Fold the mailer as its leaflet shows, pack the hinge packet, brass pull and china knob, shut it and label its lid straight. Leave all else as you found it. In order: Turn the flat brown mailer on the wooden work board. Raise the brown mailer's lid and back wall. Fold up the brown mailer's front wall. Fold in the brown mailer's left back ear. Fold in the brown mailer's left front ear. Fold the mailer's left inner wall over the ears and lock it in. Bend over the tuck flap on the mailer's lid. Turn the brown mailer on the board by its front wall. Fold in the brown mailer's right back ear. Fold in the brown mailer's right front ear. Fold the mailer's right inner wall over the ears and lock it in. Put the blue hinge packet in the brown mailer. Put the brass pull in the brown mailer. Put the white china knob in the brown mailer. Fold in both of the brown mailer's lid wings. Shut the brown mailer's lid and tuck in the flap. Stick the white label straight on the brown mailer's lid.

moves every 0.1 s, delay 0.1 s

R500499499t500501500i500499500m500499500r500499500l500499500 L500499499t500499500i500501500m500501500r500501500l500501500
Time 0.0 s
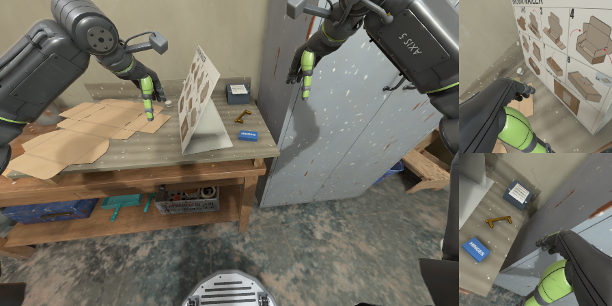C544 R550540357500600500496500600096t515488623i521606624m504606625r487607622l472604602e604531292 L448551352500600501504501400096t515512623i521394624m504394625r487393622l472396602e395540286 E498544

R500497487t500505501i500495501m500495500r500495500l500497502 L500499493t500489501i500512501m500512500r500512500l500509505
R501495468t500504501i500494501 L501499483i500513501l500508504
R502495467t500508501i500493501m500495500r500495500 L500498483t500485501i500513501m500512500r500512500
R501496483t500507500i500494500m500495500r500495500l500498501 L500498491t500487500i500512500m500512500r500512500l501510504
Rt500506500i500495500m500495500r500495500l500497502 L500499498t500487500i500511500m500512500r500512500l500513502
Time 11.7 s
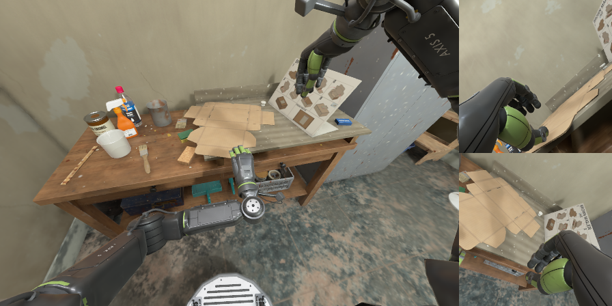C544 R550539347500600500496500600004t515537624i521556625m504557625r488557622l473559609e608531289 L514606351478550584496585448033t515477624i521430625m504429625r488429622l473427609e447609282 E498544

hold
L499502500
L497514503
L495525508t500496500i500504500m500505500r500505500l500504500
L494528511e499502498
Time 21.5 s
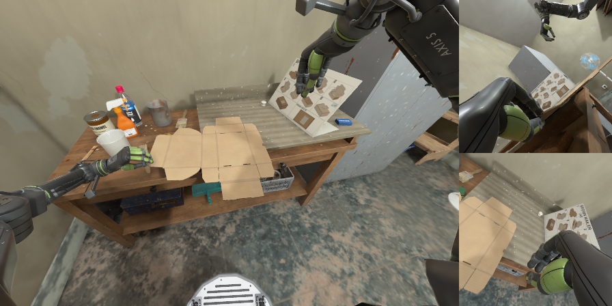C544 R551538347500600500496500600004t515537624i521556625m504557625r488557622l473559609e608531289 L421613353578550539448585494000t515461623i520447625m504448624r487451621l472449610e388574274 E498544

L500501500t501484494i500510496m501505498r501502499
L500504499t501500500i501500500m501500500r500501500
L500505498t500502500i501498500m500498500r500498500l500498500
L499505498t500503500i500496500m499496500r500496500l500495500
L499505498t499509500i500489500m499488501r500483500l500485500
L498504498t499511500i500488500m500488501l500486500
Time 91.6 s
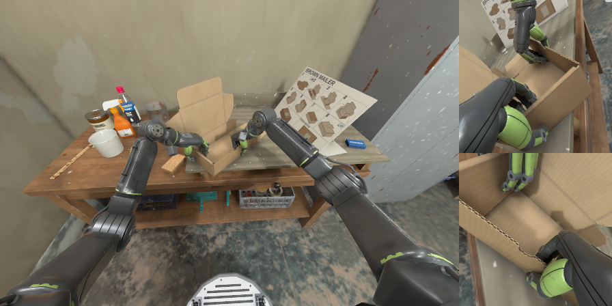C544 R514619372508599493425510565000t515537623i520549623m505549623r488548620l473550610e574584303 L471612361512599509419514443034t516476624i520428624m504426625r487430622l472428609e426605283 E498544

Lt500496499i500503500m500502500r500502500l500502500
L499503500t500495499i500504500m500503500r500502500l500502500
L498503499t500494499
L497502499t500493499i501505500m500502500r500501500
L497502499t501493499i501506500m500503500r500502500l500502500
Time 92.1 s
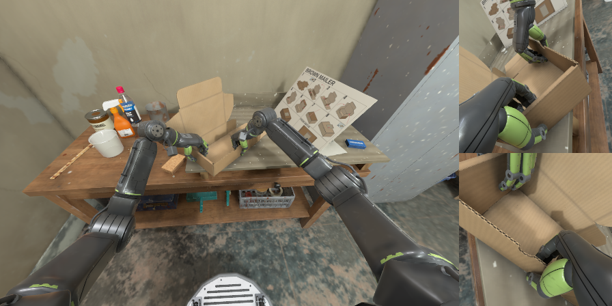C544 R514619372508599493425510565000t515537623i520549623m505549623r488548620l473550610e574584303 L471612360511599508419514443027t515472623i520429625m504430624r488432622l472430609e425605283 E498544

L497501499t501493499i500508499
L497501499t501492498i500509498m500504499r500503500l500503500
L497500499t501492498i500510498m500504499r500503500l500503500
L497500498t501492498i500511498
L497498498t501491497i499512497m500504499r500502500l501502500
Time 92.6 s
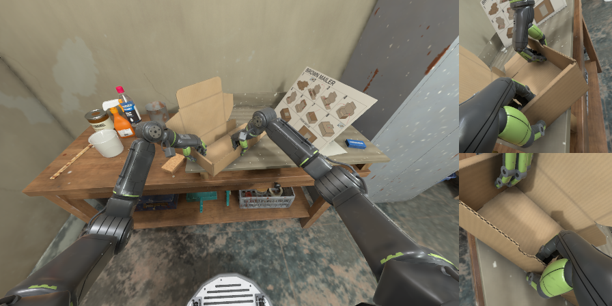C544 R514619371508599493425510565000t515537623i520549623m505549623r488548620l473550610e574584303 L469612359511599509419514443019t516466622i521431625m504433624r488436622l472434609e424605281 E498544

L496497498t501490497i499514496m500505499r500502500l501502500
L496496498t501489497i499516496m500506499
L495496498r500504499l500501500
Lt502488496i500517495m500507498r500505498
Li500518495
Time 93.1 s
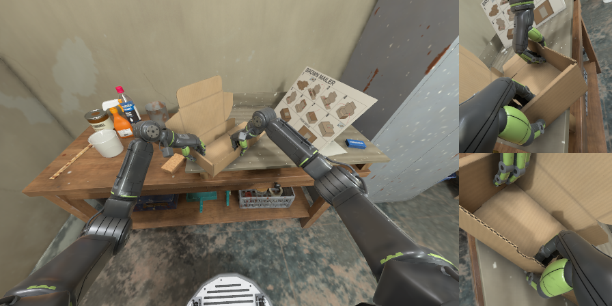C544 R513619371508599493425510565000t515537623i520549623m505549623r488548620l473550610e574584303 L469611358512599508419514444018t516464622i520430626m504433625r487437622l473436609e424605281 E498544

Lt502487495i500519494m500508497
Lt501486494
Lt501485494i499520494r501503499
Lt502483493i499521493m500509497l500502500
Lt502482493i499520493m500508498
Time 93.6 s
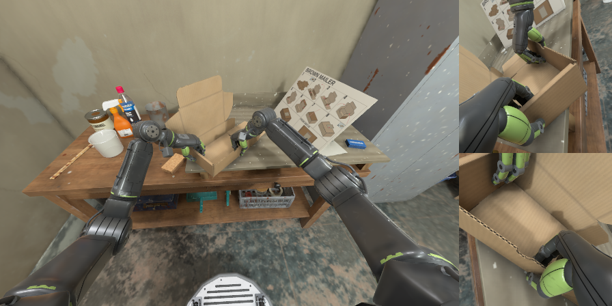C544 R513619371508599493425510565000t515537623i520549623m505549623r488548620l473550610e574584303 L469611357512599508419514444013t516463622i521434625m504437624r488439621l472436609e424605281 E498544

L496498501t502481492i500520493r500502500l500502500
L495496501t503480492i500520493m500507498l500502500
L495495501t503479491i499521493m500508498r500502500
Li498522492r500503499
Lt503478490i498523491m501509497
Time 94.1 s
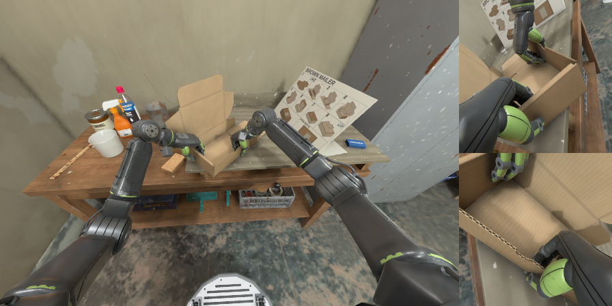C544 R513619371507600494425510565000t515537623i520549623m505549623r488548620l473550610e574584303 L469610357512599508419514444009t515461622i521435625m504438624r488441621l472439609e423605281 E498544

L495498501r500503499
hold
Lm500508497
Lt504478489i500522491m500508497r500502499l500503500
L497498502t504479490m500508497
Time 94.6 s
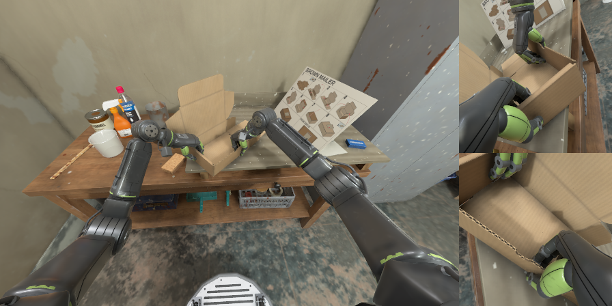C544 R513619371507600494425510565000t515537623i520549623m505549623r488548620l473550610e574584303 L468610357511599508419514444004t515458621i520438625m505441624r488443620l472440609e423605281 E498544

L498502503497500503500i500522491
L500506504494500507500t504479490m500508497
L501509504492500509500
L502511503492500509500
L502512501492500509500
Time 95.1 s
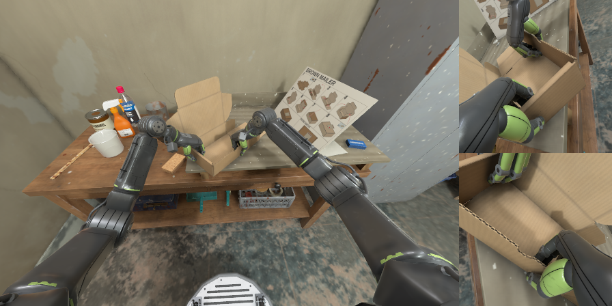C544 R513619371508599494425510565000t515537623i520549623m505549623r488548620l473550610e575584303 L468612358501600499418500442004t516460622i524440624m505443623r488444619l472442609e425601286 E498544

L501516500492501509500t503476488m500505498r500500501
L500517500493501506500
Lt503473487i496515495
Lt503473486r500502500
hold
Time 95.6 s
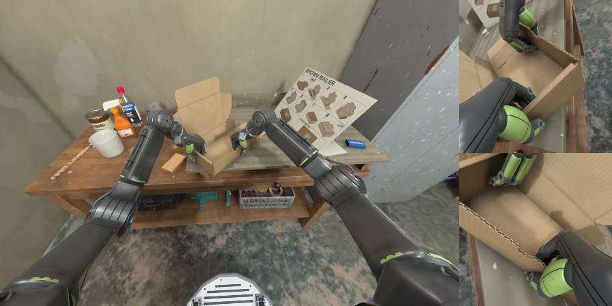C544 R513619372508600494425510565000t515537623i520550623m505550623r488549620l473550610e574584303 L469613359494599492419490443004t516461622i522441624m505444623r488444620l472442609e427598290 E498544

hold
hold
Li499516494r500502499
Lt502483493i499510497m500503499r500501500
L500515501t500497499i500502500m500501500r501500500
L501514501t500502500i500498500m500498500r500498500l500498500
